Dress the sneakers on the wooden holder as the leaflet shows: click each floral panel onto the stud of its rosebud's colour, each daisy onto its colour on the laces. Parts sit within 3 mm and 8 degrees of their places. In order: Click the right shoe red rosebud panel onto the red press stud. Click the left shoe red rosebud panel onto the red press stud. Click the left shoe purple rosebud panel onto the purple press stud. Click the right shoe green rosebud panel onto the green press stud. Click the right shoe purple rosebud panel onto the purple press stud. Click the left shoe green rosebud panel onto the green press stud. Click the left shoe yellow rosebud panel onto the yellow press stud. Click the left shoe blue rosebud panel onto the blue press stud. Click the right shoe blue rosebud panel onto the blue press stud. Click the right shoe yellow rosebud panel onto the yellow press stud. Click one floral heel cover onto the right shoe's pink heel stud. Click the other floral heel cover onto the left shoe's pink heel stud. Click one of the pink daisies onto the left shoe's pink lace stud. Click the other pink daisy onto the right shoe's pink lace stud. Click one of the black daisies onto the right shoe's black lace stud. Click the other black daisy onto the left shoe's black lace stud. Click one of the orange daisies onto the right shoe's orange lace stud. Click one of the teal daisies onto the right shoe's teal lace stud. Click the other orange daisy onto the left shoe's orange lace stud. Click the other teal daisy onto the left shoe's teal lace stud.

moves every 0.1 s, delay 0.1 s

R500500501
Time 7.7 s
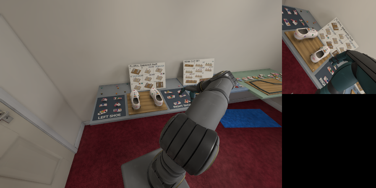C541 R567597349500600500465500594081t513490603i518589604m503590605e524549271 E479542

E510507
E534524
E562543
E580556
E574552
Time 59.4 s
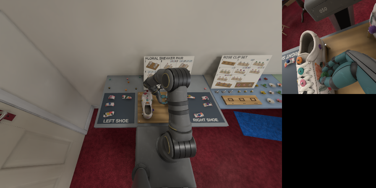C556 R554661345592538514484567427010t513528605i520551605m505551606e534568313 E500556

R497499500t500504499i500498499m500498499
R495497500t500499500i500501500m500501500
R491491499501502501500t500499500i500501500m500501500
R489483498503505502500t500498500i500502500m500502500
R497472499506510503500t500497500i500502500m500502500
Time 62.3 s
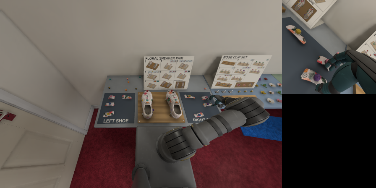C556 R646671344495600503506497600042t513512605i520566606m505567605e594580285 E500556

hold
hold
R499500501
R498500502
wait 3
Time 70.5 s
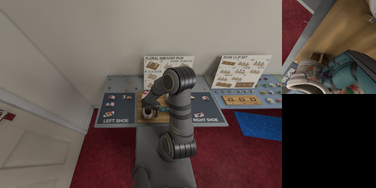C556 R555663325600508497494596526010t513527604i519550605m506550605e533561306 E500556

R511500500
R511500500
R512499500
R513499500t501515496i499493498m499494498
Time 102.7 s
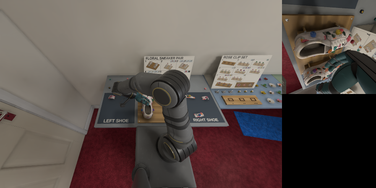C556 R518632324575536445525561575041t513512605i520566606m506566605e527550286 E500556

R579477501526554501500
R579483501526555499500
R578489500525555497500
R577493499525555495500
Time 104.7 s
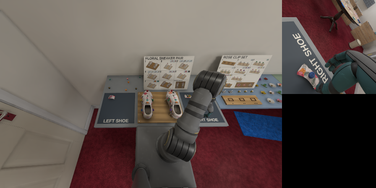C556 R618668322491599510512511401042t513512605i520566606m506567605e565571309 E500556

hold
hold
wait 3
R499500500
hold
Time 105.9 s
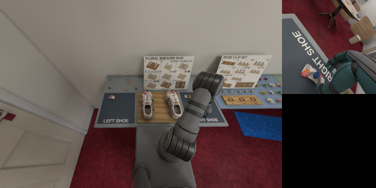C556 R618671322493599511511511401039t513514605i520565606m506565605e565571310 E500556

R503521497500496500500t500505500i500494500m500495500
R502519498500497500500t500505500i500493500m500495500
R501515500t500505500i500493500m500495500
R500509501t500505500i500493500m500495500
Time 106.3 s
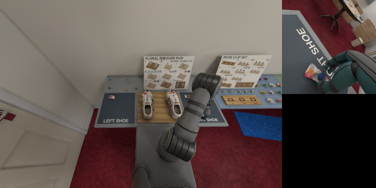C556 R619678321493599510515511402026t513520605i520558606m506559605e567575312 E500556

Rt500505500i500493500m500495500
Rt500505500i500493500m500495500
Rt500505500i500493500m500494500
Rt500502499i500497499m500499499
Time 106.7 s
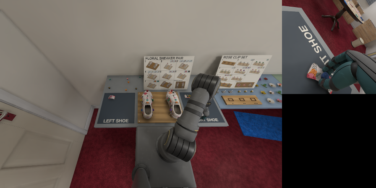C556 R619679321493599510516511402016t513524605i520551606m506554606e567576312 E500556

R500500500t500507498i499496498m499497498
Rt501512496i499495497m499495497
Rt501512496
Rt501509497
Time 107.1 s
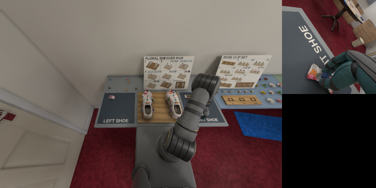C556 R619679321493599510516511402011t512526604i520548605m505552604e567576312 E500556

Rt501508498
hold
R500498500500500501500t501509498m500496499
R501490499500497506500
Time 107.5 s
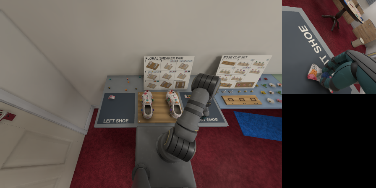C556 R619679321493599510516511402011t512526604i521548605m505552604e567576312 E500556

R501481499501493513500i498495499
R496476499502488522500t502510497m500495498
R489476501504485529500i498494498
R480479502509480536500t502511497
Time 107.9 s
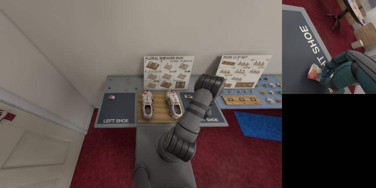C556 R618675320480597510520514403011t512527604i520548605m505552605e569573309 E500556

R474482505514477542500t501512496i499493497m500494497
R471484505521474544500t501513496
R470486505526474544500
R470487505531474541500t502513496i499494498
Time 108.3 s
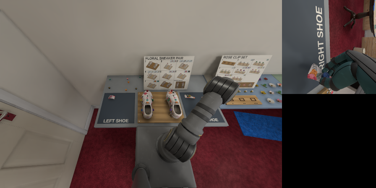C556 R608667322432573511533544417010t512527604i520547605m505551604e578572301 E500556

R469487505535476538500e525503474
R468487506540477534500
R467487506543480530500
R469493505540483524500
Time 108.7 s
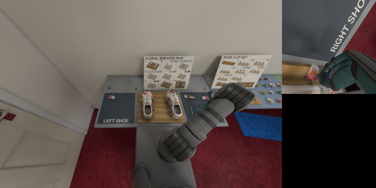C556 R596661323406532509524585453010t512527604i520547605m505551604e586573292 E500556

R473500505534487518500
R479510503526491512500
R485515503521494508500
R491513501513497505500
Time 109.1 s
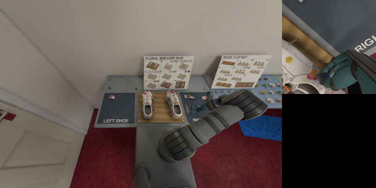C556 R587661325400509502509599492010t512527604i520547605m505551604e590575288 E500556

R496508501
hold
hold
hold
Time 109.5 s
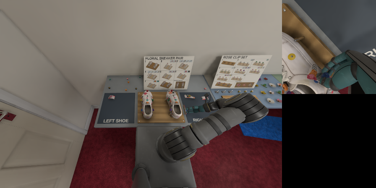C556 R586664325400506501506600500010t512527604i520547605m505551604e591576287 E500556

R493499500494502496500
R487499501489503493500
R484499501489503494500
R487500501
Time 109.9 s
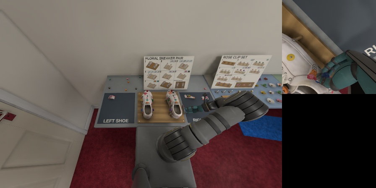C556 R583664325401512502511599491010t512527604i520547605m505551604e588573288 E500556

R490500500
R492500501
R491500501
R492500500
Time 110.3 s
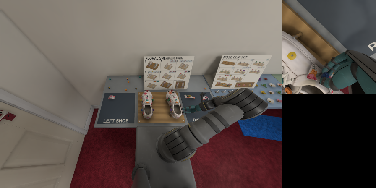C556 R580664325401512503512599489010t512527604i520547605m505551604e587572289 E500556

R492500500
R490500500
R488500500
R487500500
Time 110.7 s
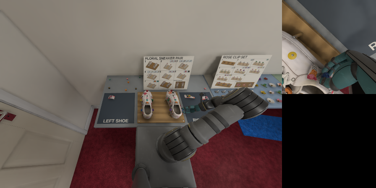C556 R579664325401513503512599489010t512526604i520547605m505551604e585571289 E500556

R487500500
hold
R493500500
R497499500
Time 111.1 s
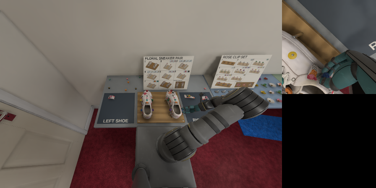C556 R578664325401513503513599489010t512526604i520547605m505551604e585571289 E500556

R501499500
R504499500
R505499500
hold
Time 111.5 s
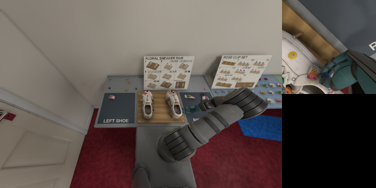C556 R580664325401512503512599489010t513527604i521548605m505552604e587572289 E500556

hold
Ri498492497m499494498
hold
Rt501509497i498494498m500495498
R504500500t500503499i499498499m501498499
R507499500500500498500t500499500i500501500m501501500
R515495502499500494500t500499500i500501500m500501500
R523491505499499488500t500498500i500502500m500502500
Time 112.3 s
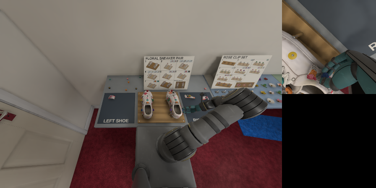C556 R581663325401513503513599489013t513526604i520549606m506553605e587571289 E500556

R526491518498498479500t500498500i500503500m500503500
R526493531496496470500t500492500i500511500m500509500
R524497544494495459500t500487500i500516500m500514500
R523499552494494451500m500511500
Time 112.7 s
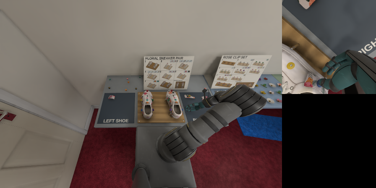C556 R590662331407537499537592487022t512522604i520555606m506558605e580567293 E500556

R522500556494494445500m500506500e453488531
R521500557494493443500
R521501559494493442500
R520503560494493443500
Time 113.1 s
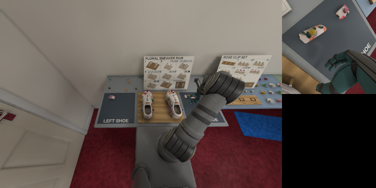C556 R599664349446584488584552485042t512512604i520566605m506567605e564565305 E500556

R518506555496494451500
R515509545497495462500
R511512527498496474500
R506514512499498484500
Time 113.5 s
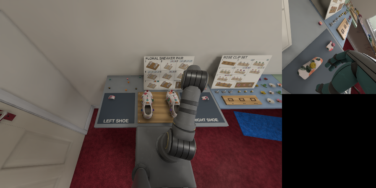C556 R607666366497598481599502490042t512512604i520566605m506567605e551576318 E500556

R503511502499499491500
R501506500
hold
R500501500
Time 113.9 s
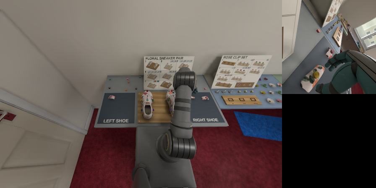C556 R608669367507598480599491491042t512512604i520566605m506567605e549579320 E500556

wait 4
R501500499
hold
hold
R500500500
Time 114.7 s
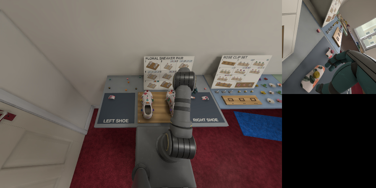C556 R608670367508598480599491491042t512512604i520566605m506567605e549579320 E500556

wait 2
R504506501500502500500t500506500i500495500m500495500
R507512501501504500500
R509518500501505500500i500495500
R508520499501504500500t500504500i500494500m500495500
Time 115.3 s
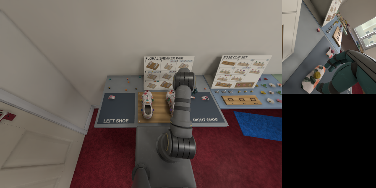C556 R609672367507598480599491489034t512516604i520562605m506563605e550583322 E500556

R506518498500503500500t500504500i500494500m500495500
R504514498i500494500
R502509499t500504500i500494500m500495500
Rt500504500i500494500m500495500
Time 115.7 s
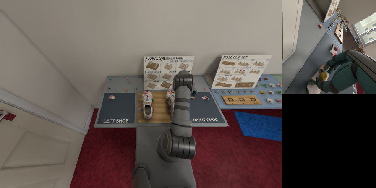C556 R611678367506598480598491485024t513520604i520556606m506558605e551587323 E500556

Rt500504500i500494500m500495500
Rt500504500i500494500m500495500
Rt500504500i500494500m500495500
Rt500505500i499498500m500497500
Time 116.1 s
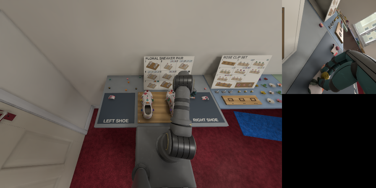C556 R611679367506598480598491485015t512524605i521550606m506552605e551587323 E500556

Rt500503499i499497499m500499499
Rt501508498i499495498m499497498
Rt501512496i498492497m499494497
Rt502513496
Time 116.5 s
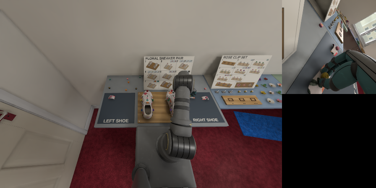C556 R611679367506598480598491485012t512525604i520548606m505551605e551587323 E500556

Rt501511497
R500498500t501509498i499494498m500495499
R499488500
R496477498
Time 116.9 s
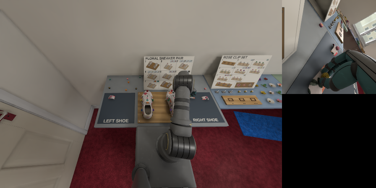C556 R611678367506598480598491485011t512526604i520548606m505551605e551586323 E500556

R488470491
R481469484498500503500
R480475481490499512500t501511497m500495498
R483481484482499523500t501512496i499494498m500494497
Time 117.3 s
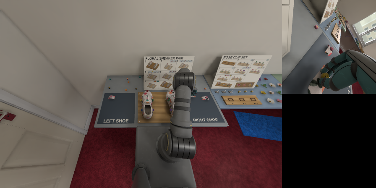C556 R607669364505598480599492486011t512526605i520547605m505550605e548577319 E500556

R489487487477497534500t501514496i499493498
R491489490477495542500
R493491491481493549500
R493492491487491553500t501513496
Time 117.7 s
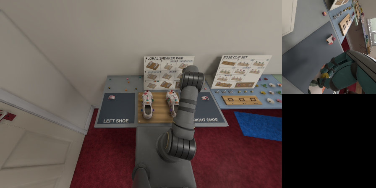C556 R602664358472585456596526487010t512526604i521547606m506550605e561581318 E500556

R494493491495490556500
R494494490504489557500
R494494489513489556500
R493494489520490553500
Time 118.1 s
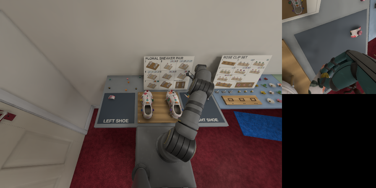C556 R598661355434551446564577495010t512526604i521547606m506551605e576593315 E500556

R493493489528491549500
R492492490535493545500
R492492489542495539500e536491457
R492491489547498533500
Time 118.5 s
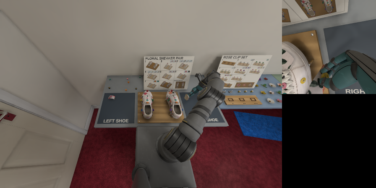C556 R594658352418526450512595529010t512526604i521547606m506551605e588595305 E500556

R492490489551501526500
R491489488554503520500
R490490487555506513500
R489493486555509506500
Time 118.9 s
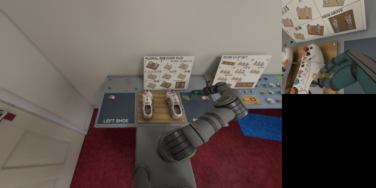C556 R591655348410525464487563577010t512526604i521547606m506551605e597589287 E500556

R489499488550511501500
R490506491543511497500
R491512495531509496500
R493515498519507497500
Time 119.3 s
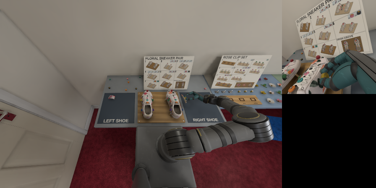C556 R587655346407537492496512599010t512526604i521547606m506551605e602589269 E500556

R495511499509504499500
R497506500504502500500
R499502500
hold
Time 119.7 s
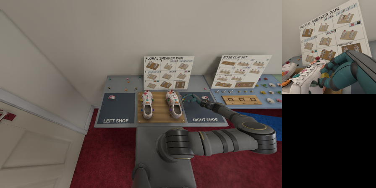C556 R586659345408539501501499600010t512526604i521547606m506551605e603592266 E500556

hold
R494502501496501501500
R489504502494503502500
R486505502494503502500
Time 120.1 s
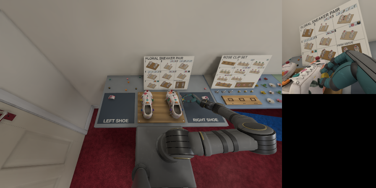C556 R585659345408538501502501600010t512526604i521547606m506551605e603592266 E500556

R489504501
R491503500
R492503500
R492503501
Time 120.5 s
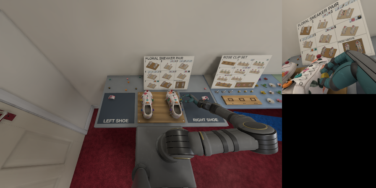C556 R581661345407537502504505600010t512526604i521547606m506551605e603591266 E500556

R493503501
R492503501
R490504501
R489504501
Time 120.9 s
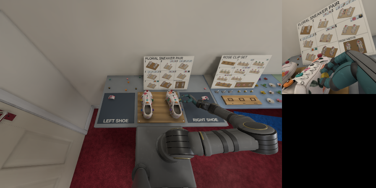C556 R579661346407537502504505600010t512526604i521547606m506551605e603591266 E500556

R488505501
hold
hold
R493502501
R497500501
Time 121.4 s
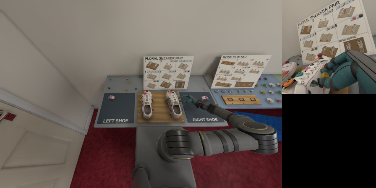C556 R579662346407537502504505600010t513526604i521547606m506550605e602591266 E500556

R501499501
R504498500
R504498500
hold
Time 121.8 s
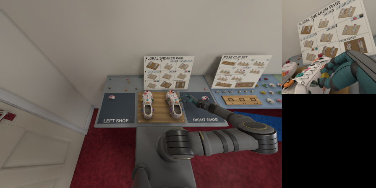C556 R580661345407537502504505600010t512526604i521547606m506551605e603591266 E500556

hold
R504498500t501510497i498495498m499495498
R507497501500500499500t501503499i499498499m500498499
R515491501500500496500t500499500i500501500m500501500
R526486502499501492500t500498500i500501500
R541487505499502484500t500498500i500502500m500502500
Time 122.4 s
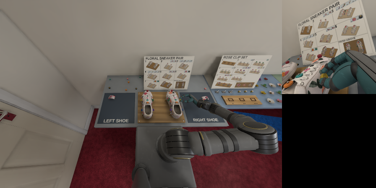C556 R583660346408539502504505600010t513526604i521547606m505551605e602589266 E500556

R553492509499502477500t500493500i500511500m500507500
R565499513498503467500t500488500i500516500m500512500
R573503515498504460500t500487500i500517500m500513500
R577505517498505453500t500491500
